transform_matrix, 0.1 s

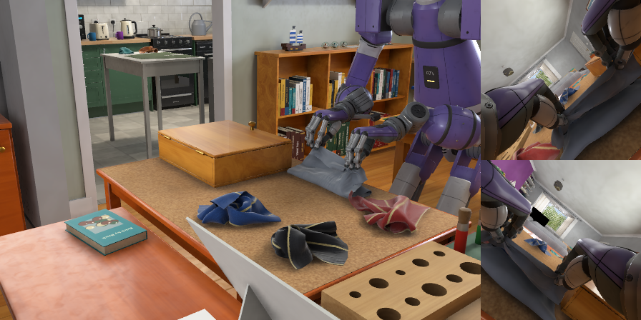R 450 -67 868, 57 0 -82, 82 11 56, 0, tips 15 38 125, 22 51 126, 3 46 125, -12 47 122. L 464 81 853, 57 1 -82, -81 17 -56, 0, tips 15 -38 125, 21 -52 126, 5 -49 127, -13 -47 121. Base. Camera 1370 905 1239, -53 -79 -30, -83 56 -1
right matrix: -0.090 0.820 0.566 0.450 0.994 0.106 0.004 -0.067 -0.057 0.563 -0.824 0.868; gripper: 0.000; thumb: 0.015 0.038 0.125; index: 0.022 0.051 0.126; middle: 0.003 0.046 0.125; ring: -0.012 0.047 0.122
left matrix: -0.138 -0.810 0.569 0.464 -0.985 0.172 0.006 0.081 -0.103 -0.560 -0.822 0.853; gripper: 0.000; thumb: 0.015 -0.038 0.125; index: 0.021 -0.052 0.126; middle: 0.005 -0.049 0.127; ring: -0.013 -0.047 0.121
base: 0.000 0.000 0.000

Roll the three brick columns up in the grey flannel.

right matrix: -0.087 0.789 0.608 0.438 0.994 0.106 0.004 -0.067 -0.062 0.605 -0.794 0.855; thumb: 0.019 0.070 0.109; index: 0.019 0.030 0.116; middle: 0.005 0.038 0.120
left matrix: -0.124 -0.782 0.611 0.454 -0.986 0.165 0.011 0.081 -0.109 -0.602 -0.791 0.845; thumb: 0.019 -0.072 0.109; index: 0.019 -0.033 0.117; middle: 0.005 -0.038 0.120
